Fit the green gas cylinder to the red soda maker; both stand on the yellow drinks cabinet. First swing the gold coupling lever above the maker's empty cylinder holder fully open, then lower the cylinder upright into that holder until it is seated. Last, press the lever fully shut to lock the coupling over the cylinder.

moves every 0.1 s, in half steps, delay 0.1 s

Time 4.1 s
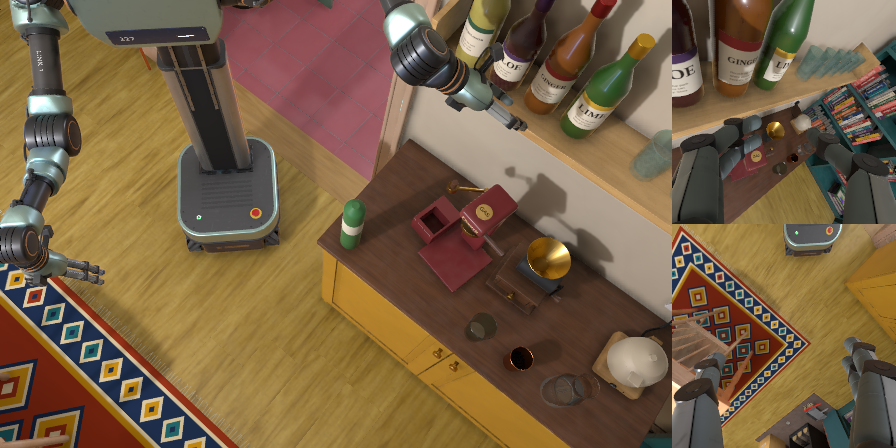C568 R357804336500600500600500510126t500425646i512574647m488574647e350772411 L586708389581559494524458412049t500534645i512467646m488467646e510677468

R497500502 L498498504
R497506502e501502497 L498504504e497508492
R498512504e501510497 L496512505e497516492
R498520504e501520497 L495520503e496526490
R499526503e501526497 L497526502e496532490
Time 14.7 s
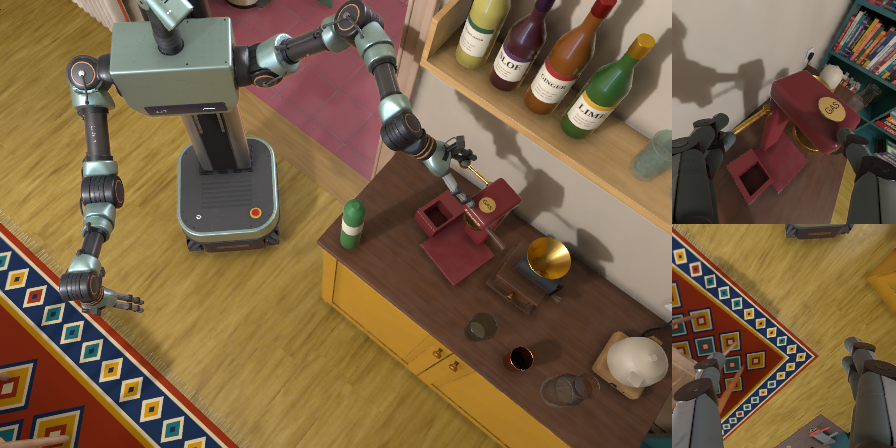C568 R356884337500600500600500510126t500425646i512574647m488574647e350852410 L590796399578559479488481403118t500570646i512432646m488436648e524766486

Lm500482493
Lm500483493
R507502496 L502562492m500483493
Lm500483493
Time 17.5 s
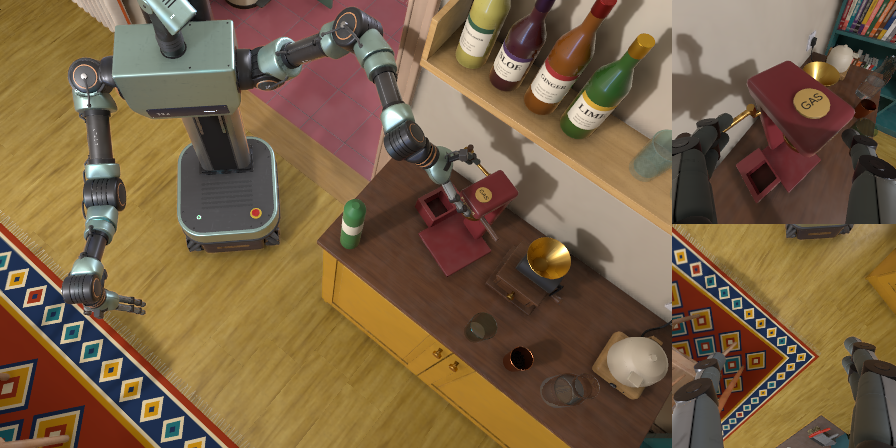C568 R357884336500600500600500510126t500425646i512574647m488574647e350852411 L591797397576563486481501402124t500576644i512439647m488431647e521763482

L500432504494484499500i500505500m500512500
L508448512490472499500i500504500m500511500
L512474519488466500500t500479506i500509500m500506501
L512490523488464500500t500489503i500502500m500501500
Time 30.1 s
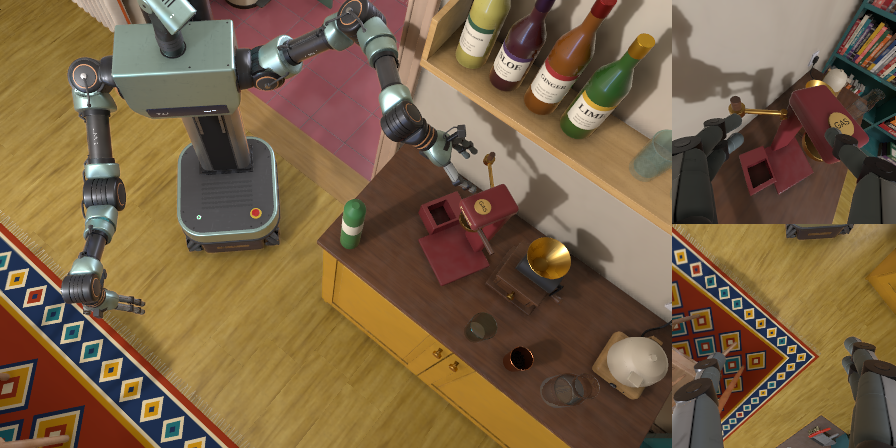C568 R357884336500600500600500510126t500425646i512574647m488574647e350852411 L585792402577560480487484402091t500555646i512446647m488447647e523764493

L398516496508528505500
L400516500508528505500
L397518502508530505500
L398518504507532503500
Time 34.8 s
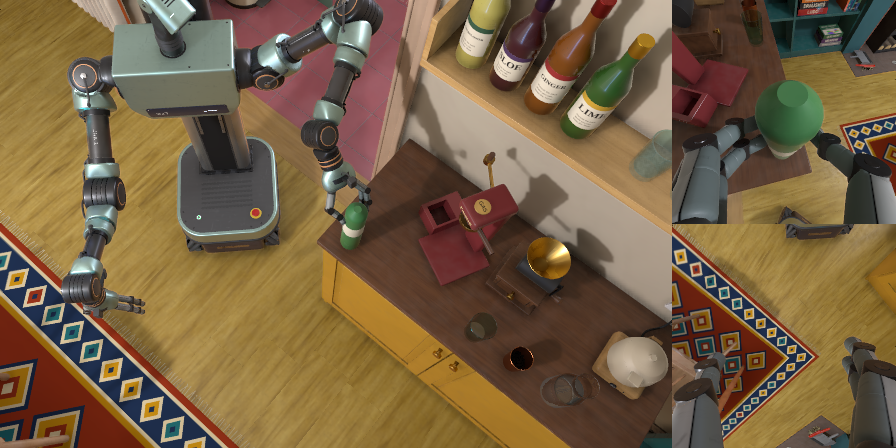C568 R357884336500600500600500510126t500425646i512574647m488574647e350853411 L522828390539575446419500442046t500535645i512469646m488475646e521763495

L529442512497490499500
L550436518497482499500
L566442522499476498500
L574452524499472498500
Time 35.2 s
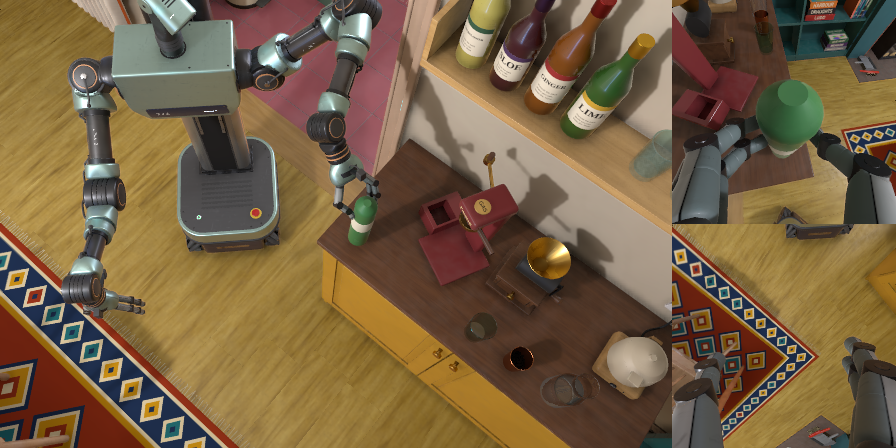C568 R357884336500600500600500510126t500425646i512574647m488574647e350853411 L529818391542575449423500436045t500535645i512470647m488475646e521762499

L577460524499468498500
L573466522499464498500
L571472521499464498500
L568478521499464498500
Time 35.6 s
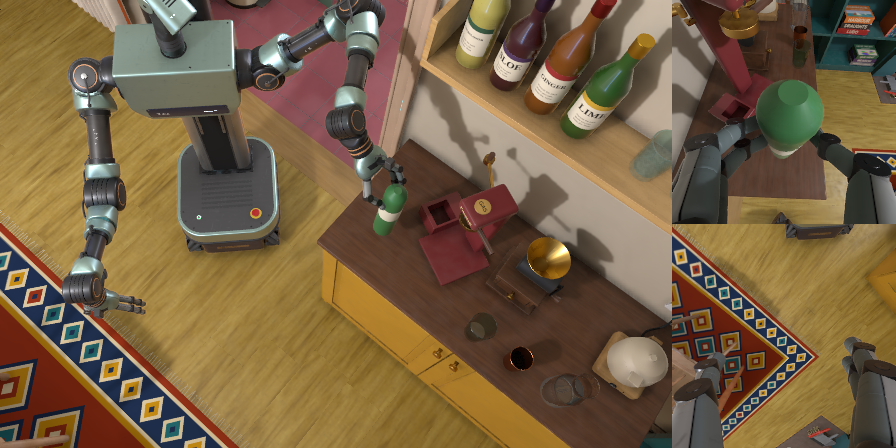C568 R357884336500600500600500510126t500425646i512574647m488574647e350853411 L546811396553575460440500420045t500535645i512470647m488475646e522764499

L572482523499464498500m500522493
L579486523499464498500
L584490524499466498500
L585494526501468497500
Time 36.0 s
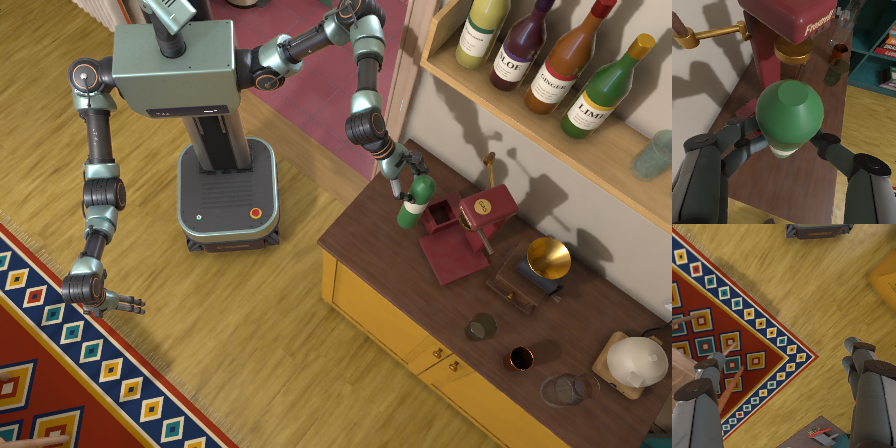C568 R357884336500600500600500510126t500425646i512574647m488574647e349853411 L565808400562575477465499406045t500535645i512469647m488475646e524766493

L580494525501470497500
L571494521499474498500
L556494517499478498500
L539494513501484497500
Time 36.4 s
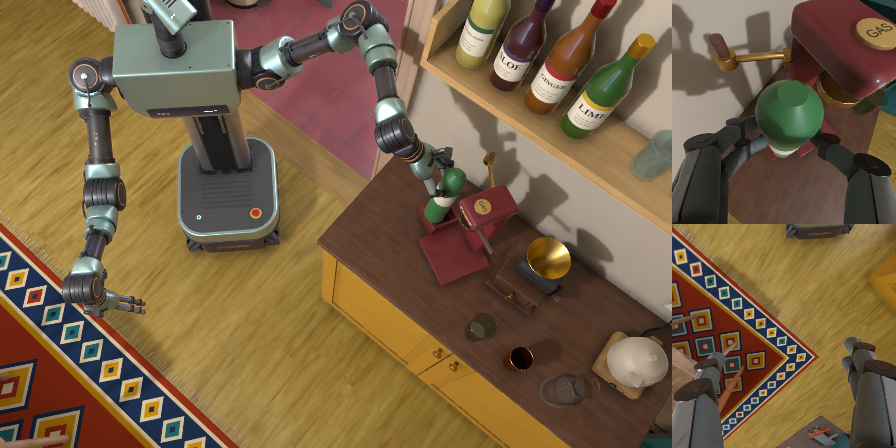C568 R357884336500600500600500510126t500425646i512574647m488574647e349853411 L581809404565575489484500401045t500535645i512469647m488475646e525767489

L524492511501490497500
L510490508
hold
L493492504499500498500
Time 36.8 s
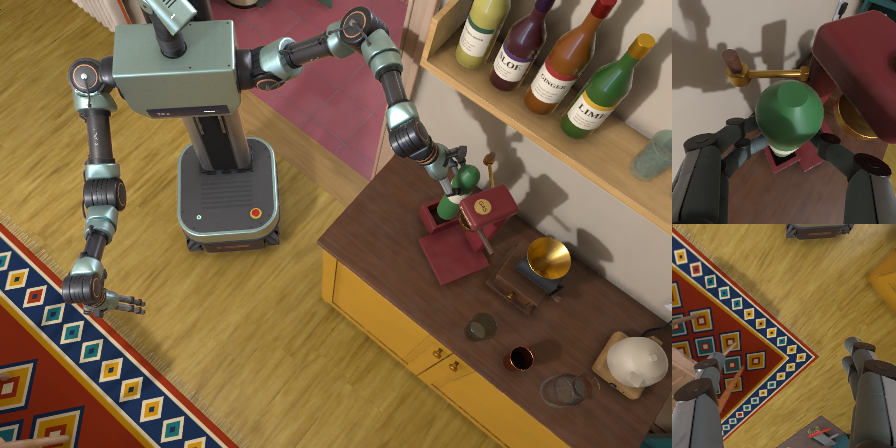C568 R357884336500600500600500510126t500425646i512574647m488574647e349853411 L589809406566575495492500400045t500535645i512469647m488475646e525768486

L492492503
hold
L488496503498496497500
L482500505498492494500
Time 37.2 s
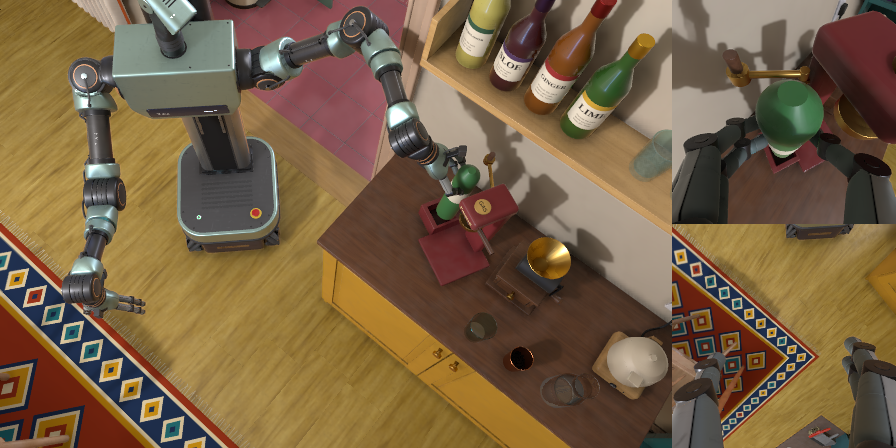C568 R357884336500600500600500510126t500425646i512574647m488574647e349853411 L588809406567574495492500400045t500535645i512469647m488475646e525768486

L477502505498492494500
L477504505500492496500
L483510504498492497500
L490516504499494498500
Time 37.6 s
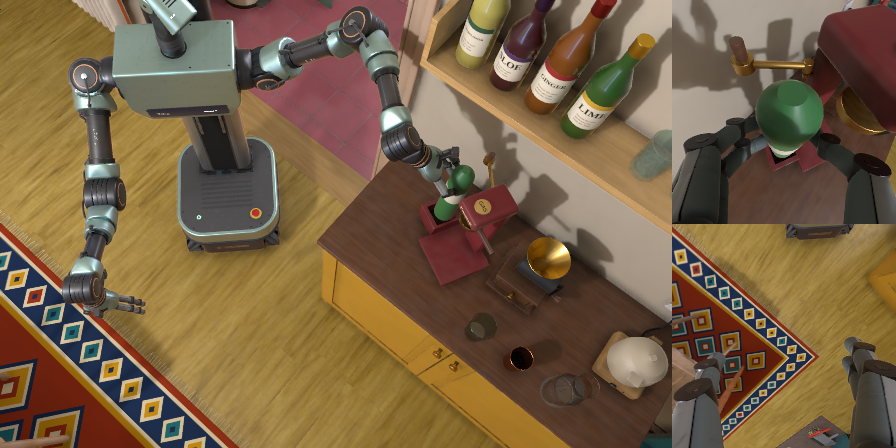C568 R357884336500600500600500510126t500425646i512574647m488574647e349853411 L585811406569572498498500400045t500535645i512469647m488475646e525767485

L495524503500496500500
L497532502
L497536502499498498500
L495532503499496498500
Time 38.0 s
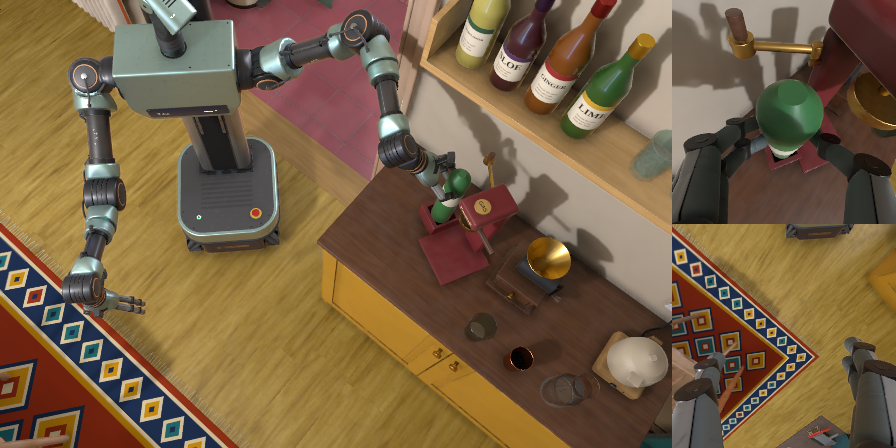C568 R357884336500600500600500510126t500425646i512574647m488574647e349853411 L585818406569572500501499400045t500535645i512469647m488475646e526769484

L493522504
L493512504
L495508503
L495504503
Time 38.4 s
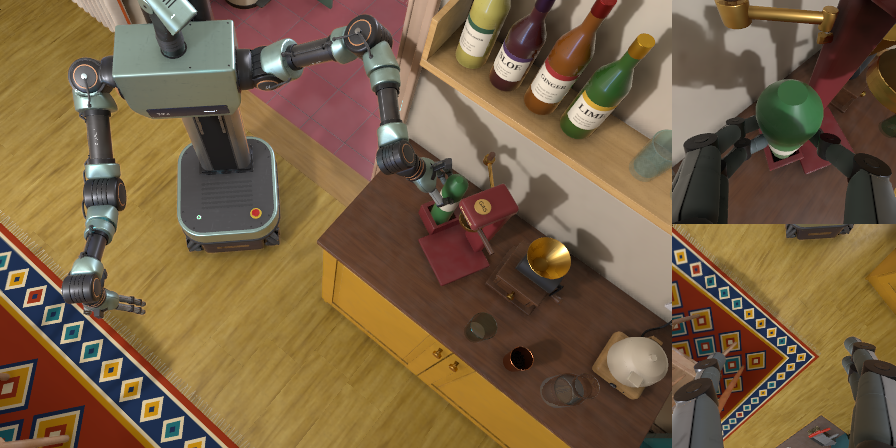C568 R357884336500600500600500510126t500425646i512574647m488574647e349853411 L585825406569572501503499400045t500535645i512469647m488475646e528772484

L495500503
hold
hold
hold
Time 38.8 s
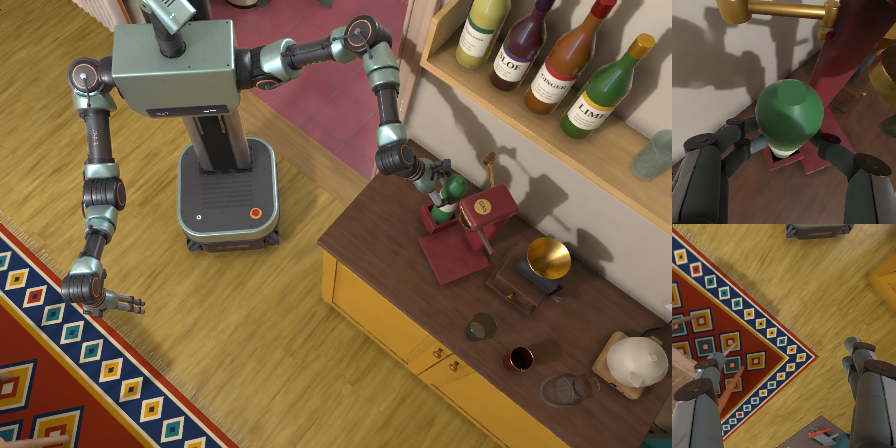C568 R357884336500600500600500510126t500425646i512574647m488574647e350853411 L585825406570572501503499400045t500535645i512469647m488475646e528773484

L498502504t500482496i500516496m500511497
Lt500501500i500501500m500501500
L497500502t500502500i500499500m500498500
Lt500503500i500497500m500497500
L498496501t500503500i500496500m500495500
L498492504t500507500i500491500m500487500
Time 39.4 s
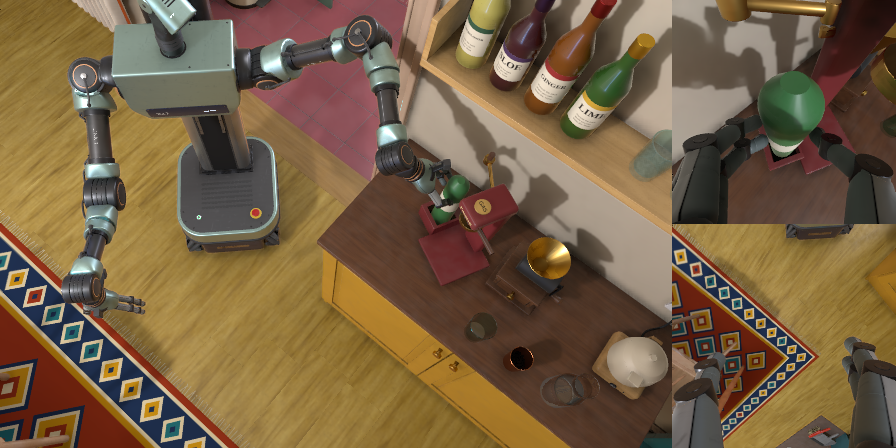C568 R357884336500600500600500510126t500425646i512574647m488574647e350853411 L585826406569572501503499400050t500537645i512467647m488474646e528773484

L498492504t500513501i500485500m500480501
L498492504t500510501i500487500
L497480502t500506500
L497464502
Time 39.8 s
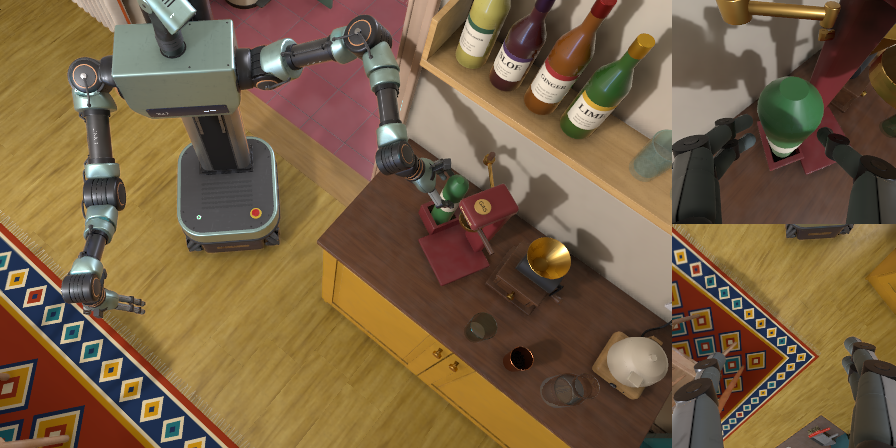C568 R357884336500600500600500510126t500425646i512574647m488574647e350853411 L585825407569572501503499400074t500548646i512456647m488457647e528773484

L497444502500500500500i500499500
L498434504
L498440504
L497458502
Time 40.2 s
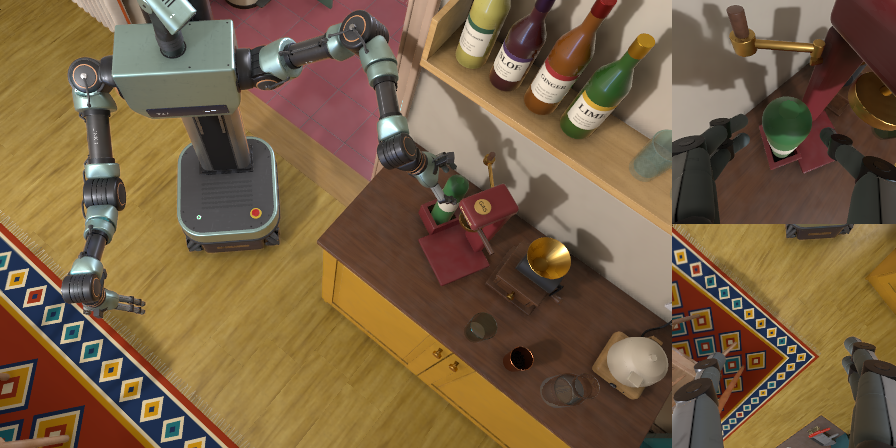C568 R357884336500600500600500510126t500425646i512574647m488574647e350853411 L585814407569572501503499400079t500549645i512453647m488453647e524767483

L498478501
hold
L499496503
L498496504
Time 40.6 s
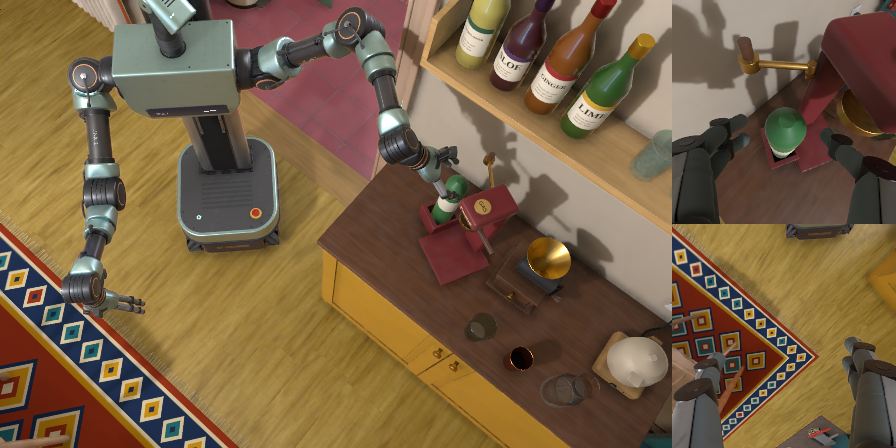C568 R357884336500600500600500510126t500425646i512574647m488574647e350853411 L585810406569572501503499400079t500549645i512453647m488453647e523765483

L498496504t500495500i500504500m500503500
L505492508502498499500t500487500i500512500m500511500
L517486515501494497500
L527478523500490496500t500489500i500512500m500511500
L534472531501488494500t500489500i500512500m500512500
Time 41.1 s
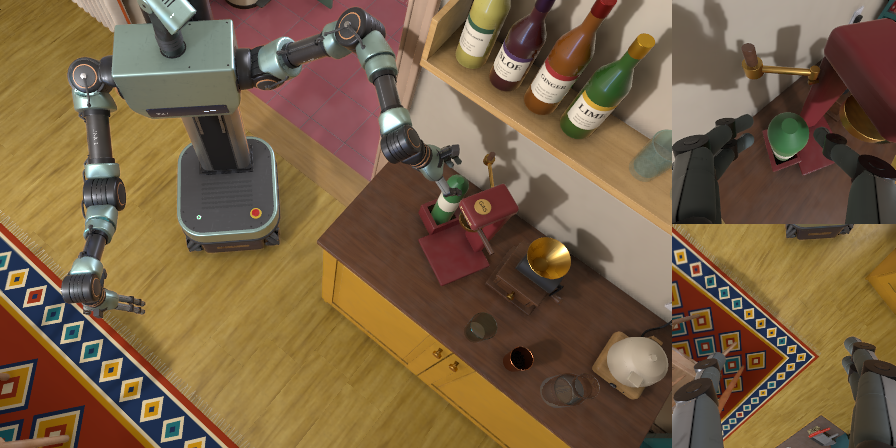C568 R357884336500600500600500510126t500425646i512574647m488574647e350853411 L587808408570571504506500400059t500538645i512462647m488462647e523766483

L539466539503486493500t500489500i500512500m500512500
L543464541502484492500t500492499i500507499m500507499
L545462545502484492500t500498500i500503500
L545464545502486492500t500493498i500506498m500507498
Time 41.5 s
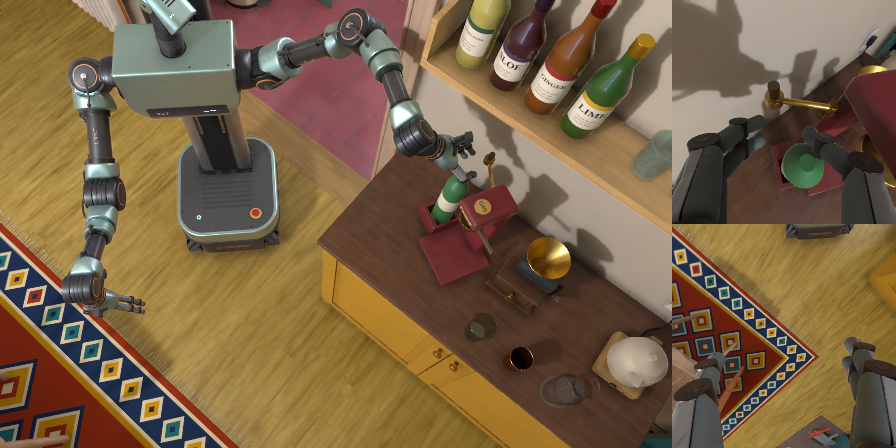C568 R357884336500600500600500510126t500425646i512574647m488574647e350853411 L595802415572568511515500401038t500528645i512473647m488473647e524767483

L541468542502486492500t500482494i500514496m500515496
L534472538501488494500t500496499i500504499m500503499
L521478529501492497500t500504502i500497501m500497501
L514484522499494498500
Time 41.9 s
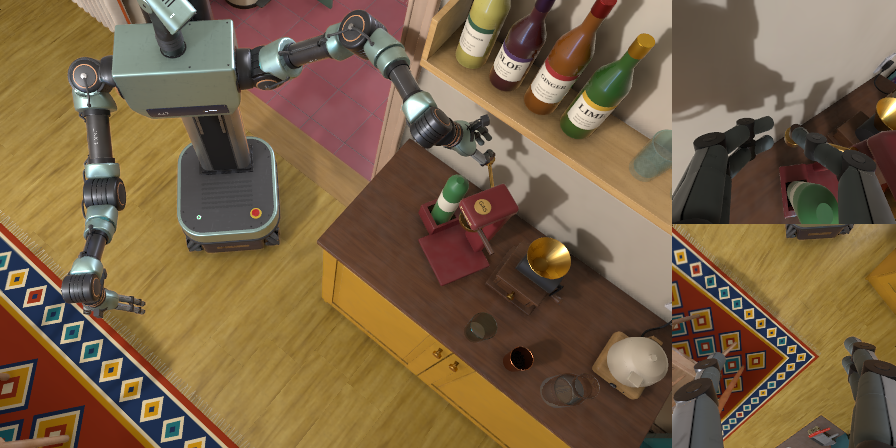C568 R357884336500600500600500510126t500425646i512574647m488574647e350853411 L605795424574565519525500403018t500517642i512482644m488482644e525768483

L506490513
Li500498501
hold
hold
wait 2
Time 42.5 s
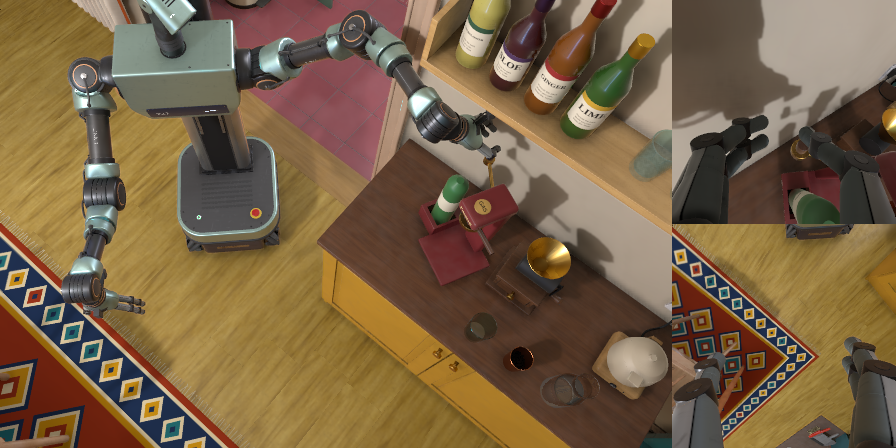C568 R357884336500600500600500510126t500425646i512574647m488574647e350853411 L607794426574564521527500404033t500525645i512475647m488476646e525768483

L495496503
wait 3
L497512502
L498526504
L502536503503500501500
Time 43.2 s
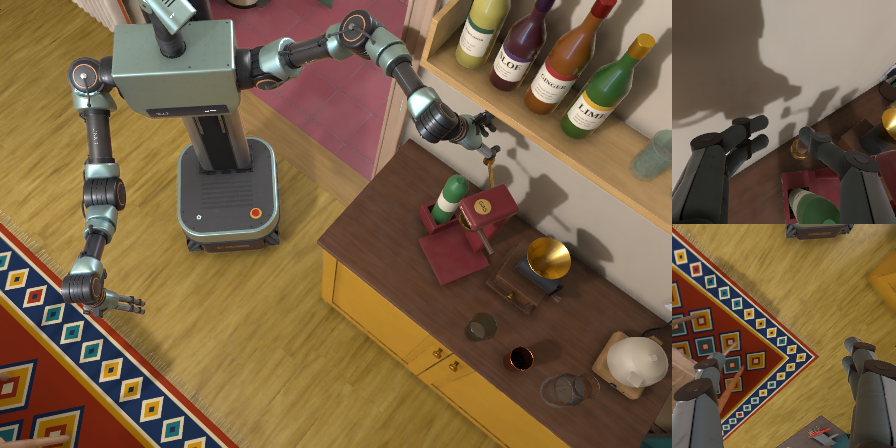C568 R357884336500600500600500510126t500425646i512574647m488574647e350853411 L606796426574564521527500404033t500525645i512475647m488476646e526770484

L504538502506500501500
L502544499507500503500
L506558498509500506500
L501562497509502506500t500500501
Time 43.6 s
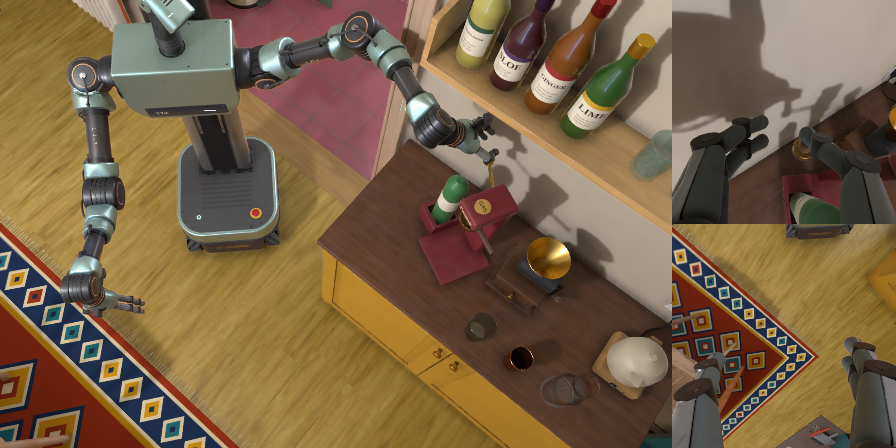C568 R356884336500600500600500510126t500425646i512574647m488574647e350852411 L607799426575562522528500404033t500526645i512475647m488476646e527771484

L495562496509502506500
L493562497510502508500t500501502
L493560497513502509500
L493560497513504509500
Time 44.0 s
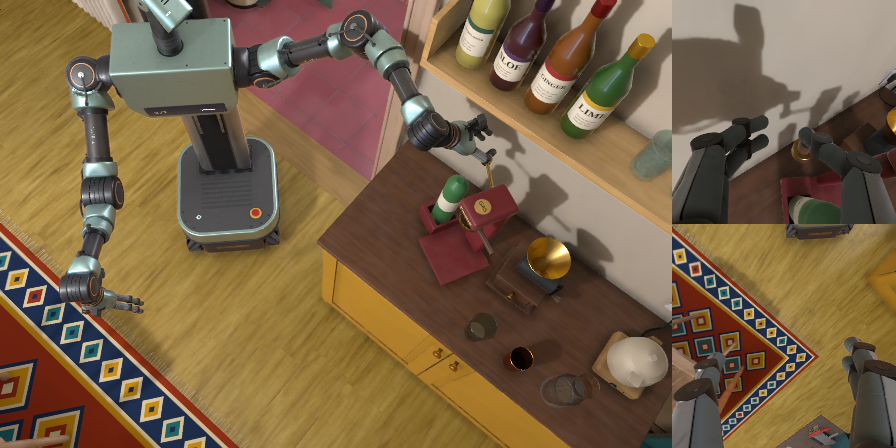C568 R356884337500600500600500510126t500425646i512574647m488574647e350852411 L605799426578559522528499404032t500525644i512475647m488476646e528772485

L492558495513504509500t500502503
R509496499 L491558496513504509500
L490558495513504509500t500503503
L491558494
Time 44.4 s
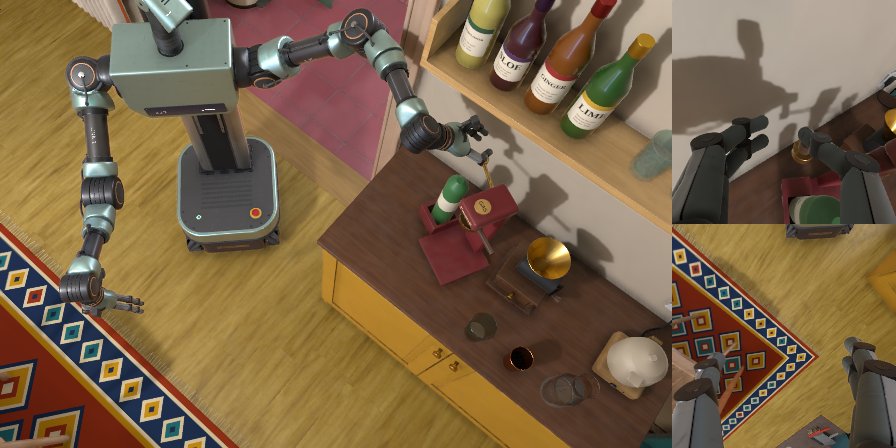C568 R356884336500600500600500510126t500425646i512574647m488574647e350852410 L603799426580555523528499404032t500524645i512475647m488476646e528772486

L491556494512502511500t500503502
L490556492514502510500t500504502
L490556492514504510500
L492556491512504511500
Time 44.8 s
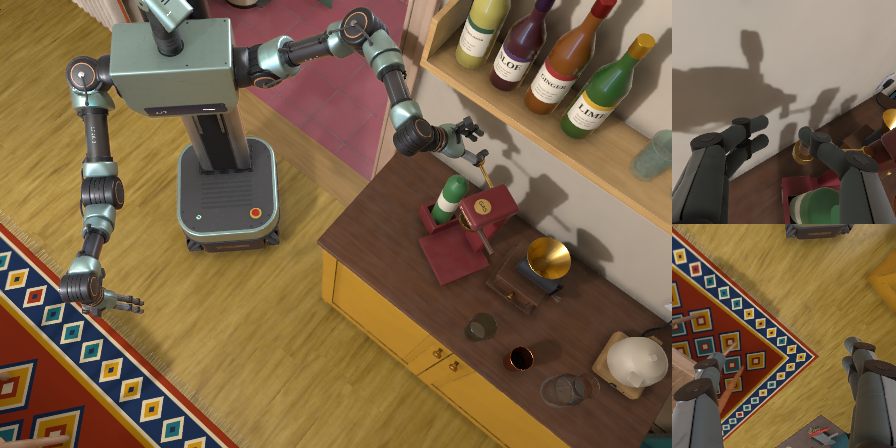C568 R356884336500600500600500510126t500425646i512574647m488574647e350852410 L600799425582552524529499404032t500525645i512475647m488476646e528771486

L495556492512504511500t500504502
L497556492
Lt500505502
hold
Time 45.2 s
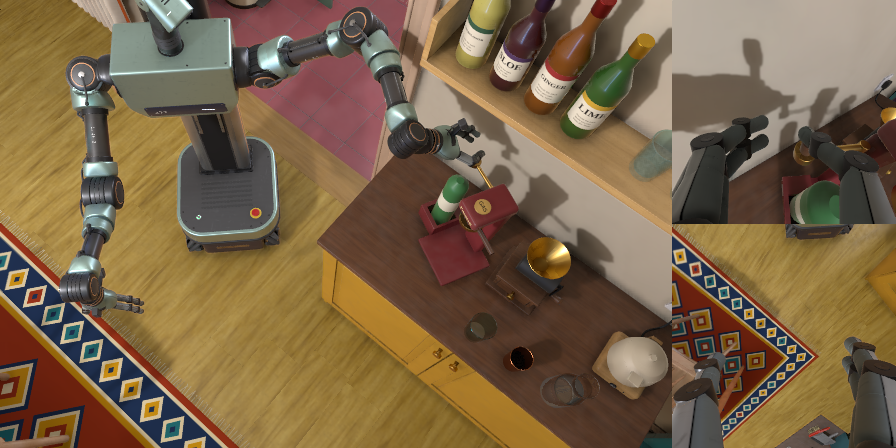C568 R356884336500600500600500510126t500425646i512574647m488574647e350852410 L598799425583550524529499404032t500524645i512475647m488476646e527771486

hold
L500558493t500506502
L494558490
R506500498 L491560489
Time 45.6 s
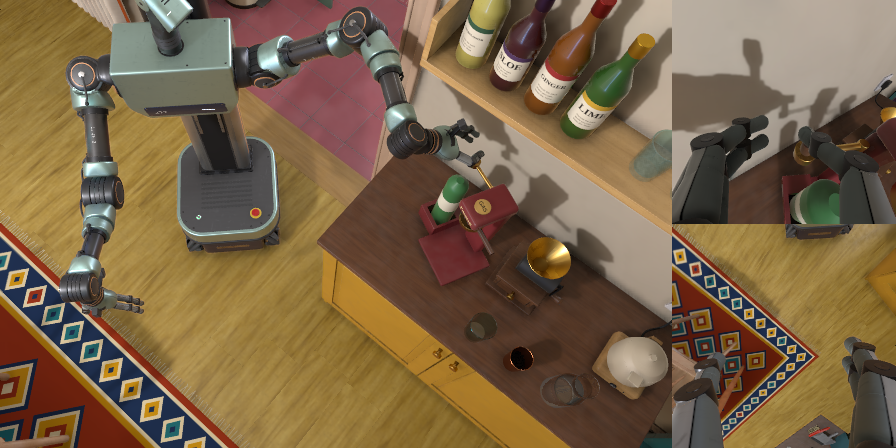C568 R356884337500600500600500510126t500425646i512574647m488574647e350852410 L597799424583550524529499404032t500525645i512475647m488476646e527771486

L492560488513506513500t500506502
L494562487
L495560484
L495560484
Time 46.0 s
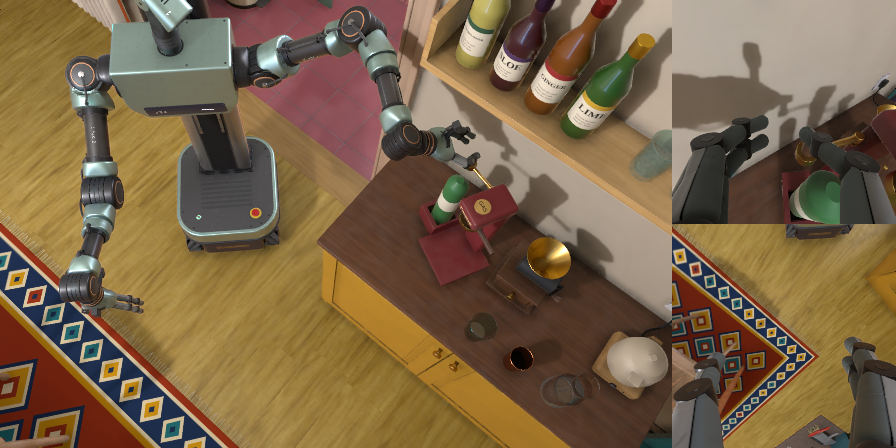C568 R356884337500600500600500510126t500425646i512574647m488574647e350852410 L594799423583550524528499404033t500525645i512475647m488476646e526769485

L495560484511506514500
L494560483511508514500t500506502
L496558483513508513500t500507502
L498544482512508511500t500511503
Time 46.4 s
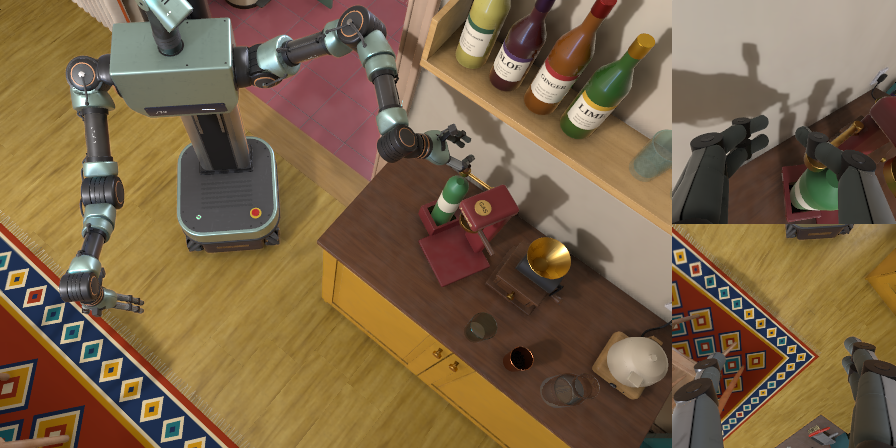C568 R356884337500600500600500510126t500425646i512574647m488574647e350852410 L591802422582552522526500403029t500521645i512475647m488476646e526769485

L502534480510508505500t500512502
L498508485507506503500t500512502
L494508490504506502500
Lt500513501
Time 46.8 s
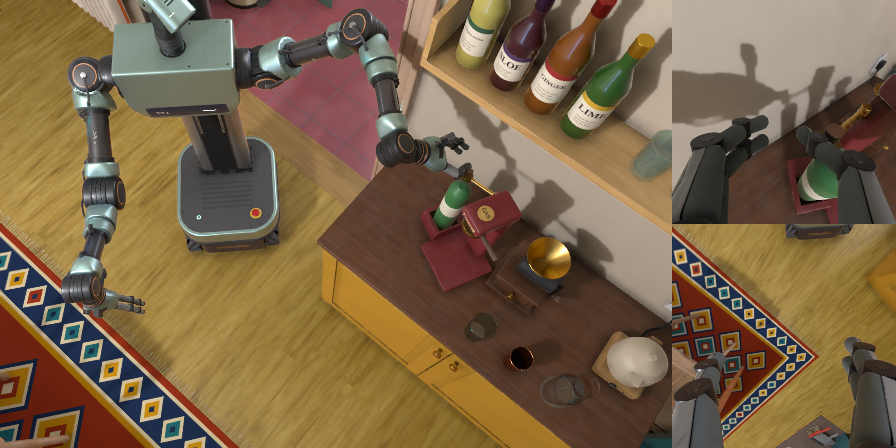C568 R357884336500600500600500510126t500425646i512574647m488574647e350852410 L591805419582553521522504402031t500523646i512475647m488476646e526769484

L497510492t500512501
Lt500512501
hold
Lt500513501
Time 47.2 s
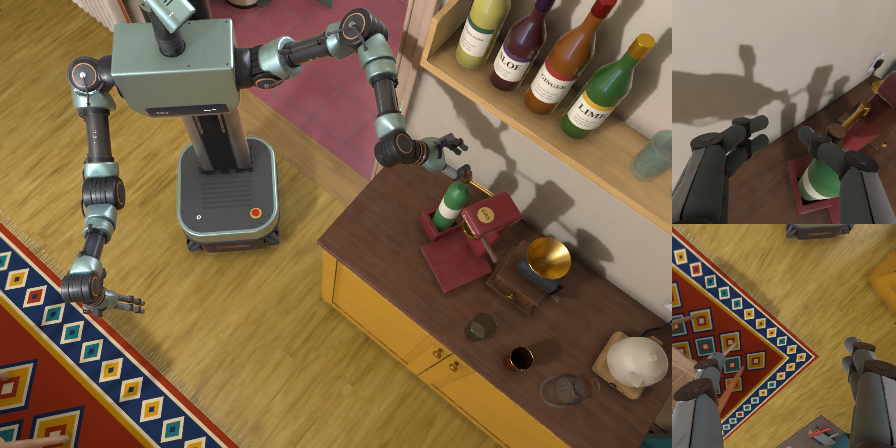C568 R357884336500600500600500510126t500425646i512574647m488574647e350852410 L591805419582553520521504402032t500525645i512475647m488476646e526769484

L501506494
L501494497
L501478497
L500458500500500500500t500511502
L501442502498498497500
L499450503t500508502
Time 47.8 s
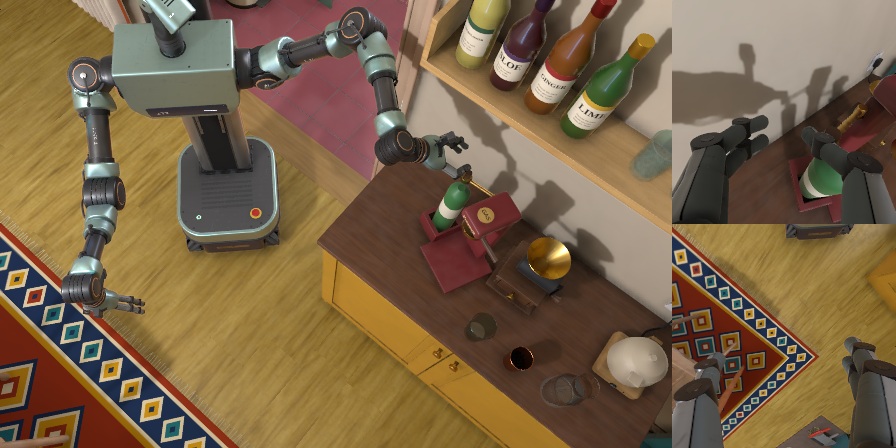C568 R357884336500600500600500510126t500425646i512574647m488574647e350852411 L590802418582553520520505402036t500529645i512475647m488476646e524767485

L498464504t500498500
Lt500491499
Lt500490499
L498496504t500493499
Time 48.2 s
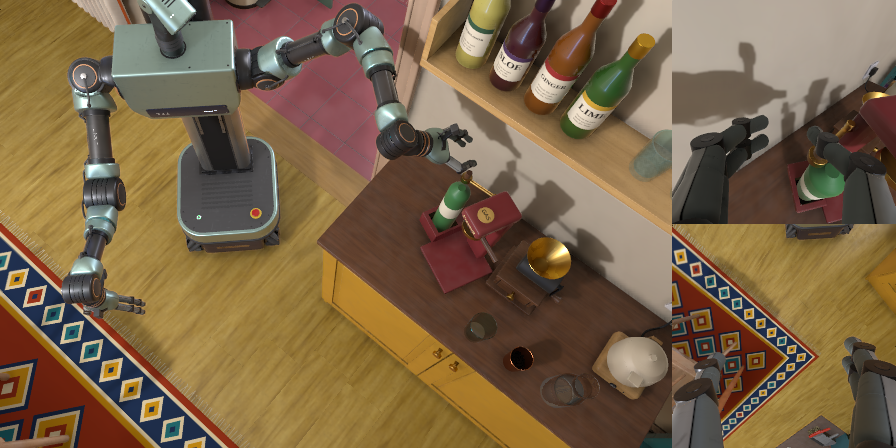C568 R357884336500600500600500510126t500425646i512574647m488574647e350852411 L591794418582553520521505402038t500531646i512475647m488476646e521764484

hold
L497498499
L495500489497500499500
L495502477494500499500
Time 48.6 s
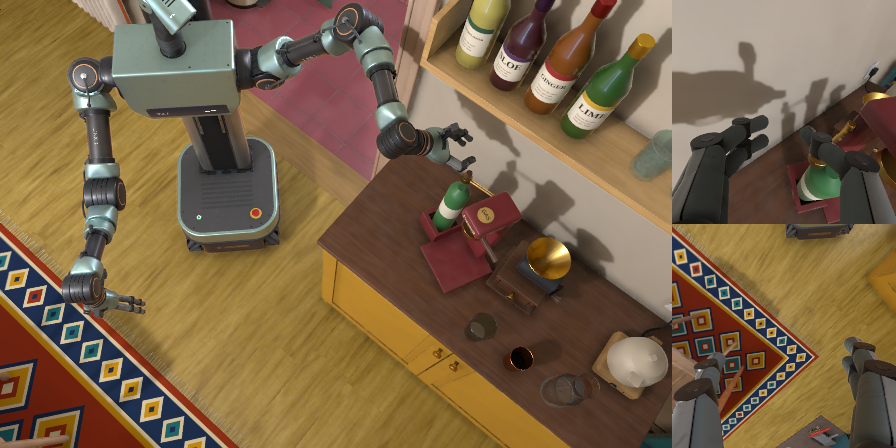C568 R357884336500600500600500510126t500425646i512574647m488574647e350853411 L591794418582553520521504402034t500526646i512475647m488476646e521763483

L494508473494498499500
L495514477494498499500
L496520490497500499500
L500524500
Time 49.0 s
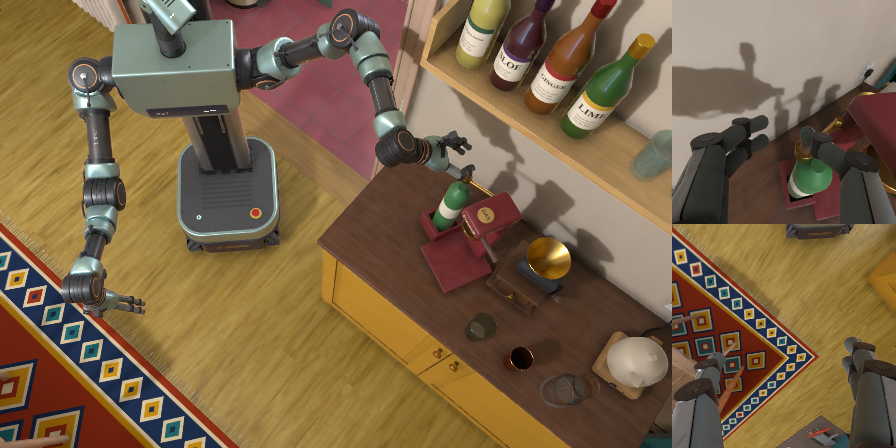C568 R357884336500600500600500510126t500425646i512574647m488574647e350853411 L590796413583553519522501403034t500526646i512475647m488476646e519762479

L503528505504500502500
L505538504508500505500
L510552501509500506500
L511562498510500508500t500498500
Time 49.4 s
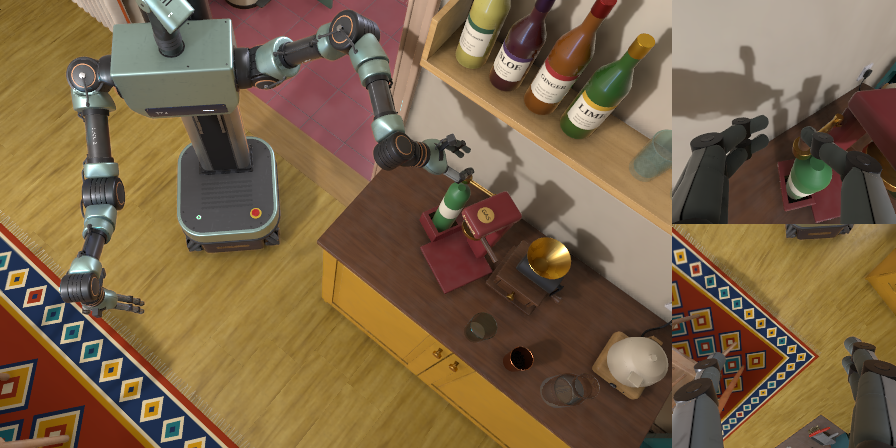C568 R356884336500600500600500510126t500425646i512574647m488574647e350852411 L590798413584551519522500402035t500527645i512475647m488476646e520763478

L508562495
L506562491511502514500t500498501
L502562489
L500562488
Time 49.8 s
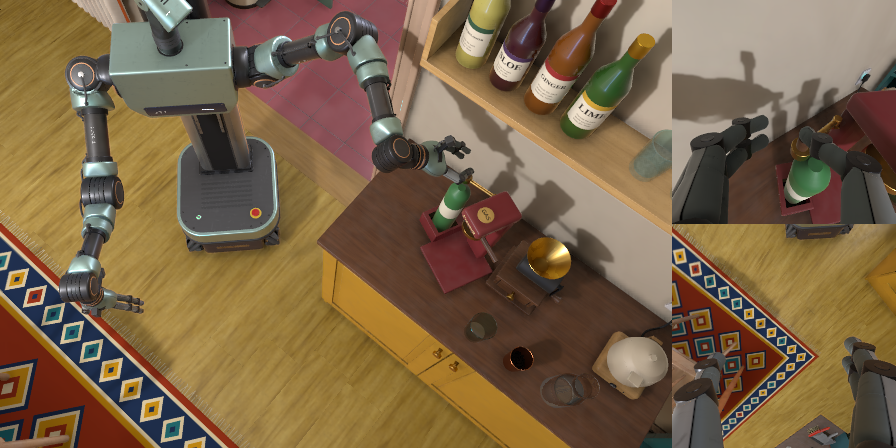C568 R356884337500600500600500510126t500425646i512574647m488574647e350852411 L590798412585549519522499403033t500525645i512475647m488476646e520763476

L499562487
R505500497 L496562486t500503502
hold
L501562494t500505502
